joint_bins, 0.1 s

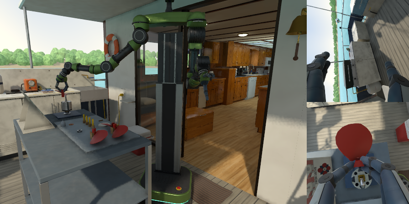R joints 83 44 52 16 -56 123, 153 -954 226, -26 -26 -93, -78 62 4, 13, tips 0 -16 145, 12 14 146, -12 15 147. L joints 13 -14 140 0 -98 0, 495 312 332, 91 20 -37, -36 -8 -93, 126, tips 0 75 145, 12 -74 147, -12 -74 147. Torso joints 798. Base. Camera 1604 243 456, -95 -22 -20, -23 97 0

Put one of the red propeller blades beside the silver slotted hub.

128 128 128 128 128 128 0 128 128 128 128 128 128 128 128 128 128 128 128 128 128 128 255 128 128 128 128 128 128 128 128 128 128 128 128 128
